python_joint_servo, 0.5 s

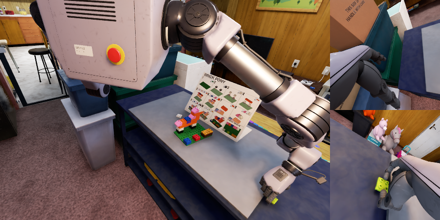R joints -35 58 70 88 -81 -162, 35 -614 13, 0 0 -100, -66 75 0, 15, tips 15 25 108, 23 65 110, 5 44 71, -11 40 62, -27 38 57. L joints 20 2 131 2 -114 1, 470 275 352, 0 0 -100, -100 0 0, 96, tips 15 12 123, 26 -105 124, 5 -106 125, -16 -106 122, -40 -102 103. Torso joints 700. Base. Camera -438 -264 642, 82 20 -53, 27 -96 5
right.servo_j([-0.612, 1.020, 1.218, 1.544, -1.418, -2.825])
right.gripper.move(0.015)
right.move_thumb(0.015, 0.025, 0.108)
right.move_index(0.023, 0.065, 0.110)
right.move_middle(0.005, 0.044, 0.071)
right.move_ring(-0.011, 0.040, 0.062)
right.move_little(-0.027, 0.038, 0.057)
left.servo_j([0.357, 0.026, 2.280, 0.028, -1.991, 0.019])
left.gripper.move(0.096)
left.move_thumb(0.015, 0.012, 0.123)
left.move_index(0.026, -0.105, 0.124)
left.move_middle(0.005, -0.106, 0.125)
left.move_ring(-0.016, -0.106, 0.122)
left.move_little(-0.040, -0.102, 0.103)
torso.move(0.700)
base.move(0.000, 0.000, 0.000)

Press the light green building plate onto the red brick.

right.servo_j([-0.715, 1.104, 1.455, 1.792, -1.228, -2.404])
right.gripper.move(0.013)
right.move_thumb(0.016, 0.026, 0.108)
right.move_index(0.023, 0.063, 0.109)
right.move_ring(-0.011, 0.040, 0.063)
left.servo_j([0.357, 0.026, 2.280, 0.027, -1.991, 0.018])
